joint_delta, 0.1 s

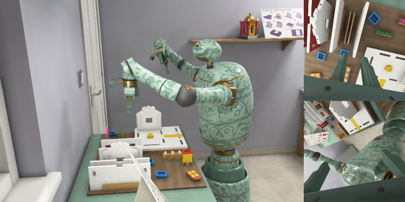R joints 122 79 -68 114 -66 110 -138, 344 -251 1189, -8 74 -66, -42 -63 -65, 110. L joints 114 44 -76 78 145 -141 91, 582 306 1075, 8 2 -100, 1 -100 -2, 28. Torso joints 238. Base. Camera 550 1553 1479, -6 -96 -28, -100 7 -3

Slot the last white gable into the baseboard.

R499500499501500499499500 L482501510402467484407500 T501 B500500500
